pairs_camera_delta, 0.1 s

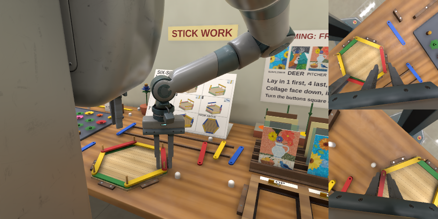R 0 182 730, 1 95 32, -100 3 -4, 28. L -181 52 836, 1 95 32, -54 -27 80, 36. Base. Camera 440, -1 -95 -32

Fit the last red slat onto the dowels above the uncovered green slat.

R: position x=+0 y=-8 z=-3 | L: position x=+0 y=+0 z=+0 rotation rx=+0.0 ry=+0.1 rz=+0.0 | base forward=+0 left=+0 turn_left=+0.0
